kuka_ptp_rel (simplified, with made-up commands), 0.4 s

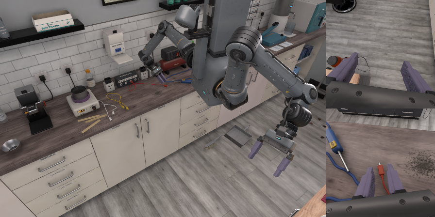R joints -25 104 -30 90 -69 49 129, 128 -548 53, -43 56 -70, 79 62 0, 29. L joints 160 12 56 137 78 24 -67, 121 582 387, 62 27 -74, 26 -96 -14, 94. Torso joints 769. Base. Camera 601 893 1047, -23 -72 -65, -95 32 -2

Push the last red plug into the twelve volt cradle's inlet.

R: PTP_REL {A1 -0.39, A2 -0.81, A3 0.36, A4 -0.10, A5 0.13, A6 -0.73, A7 0.18}
